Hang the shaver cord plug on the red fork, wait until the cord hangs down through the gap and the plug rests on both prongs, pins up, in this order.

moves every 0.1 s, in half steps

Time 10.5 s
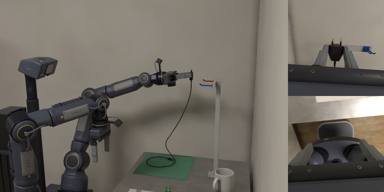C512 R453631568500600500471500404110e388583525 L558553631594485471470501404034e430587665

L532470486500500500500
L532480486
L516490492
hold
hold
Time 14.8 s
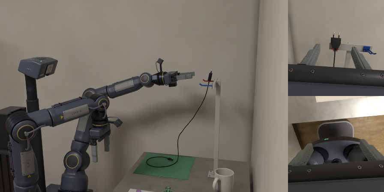C512 R453631568500600500471500404110e388583525 L557554631595486471470500404072e431587664

L436498518
L458498510
L480498504
hold
hold
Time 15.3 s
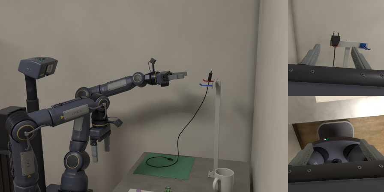C512 R453631568500600500471500404110e389583525 L550554633595487471470500404072e421586667

hold
hold
hold
L496498500
hold
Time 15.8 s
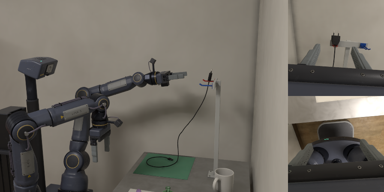C512 R453631568500600500471500404110e388583525 L550554633595487471470500405072e421586667

hold
hold
hold
hold
hold
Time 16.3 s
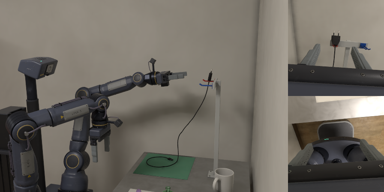C512 R453631568500600500471500404110e388583525 L550554634595487471470500404072e421586667

hold
hold
hold
hold
hold
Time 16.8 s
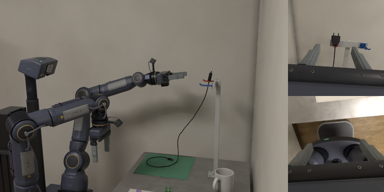C512 R453631568500600500471500404110e388583525 L550554634595487471470500404072e421586667

hold
hold
hold
hold
hold
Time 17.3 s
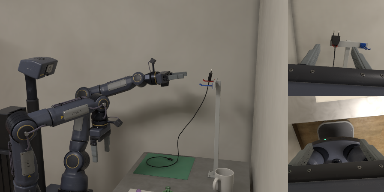C512 R453631568500600500471500404110e388583525 L550554634595487471470500404072e421586667

hold
hold
hold
hold
hold
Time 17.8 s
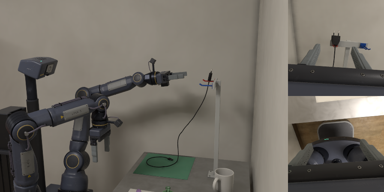C512 R453631568500600500471500404110e388583525 L550554634595487471470500404072e421586667

done
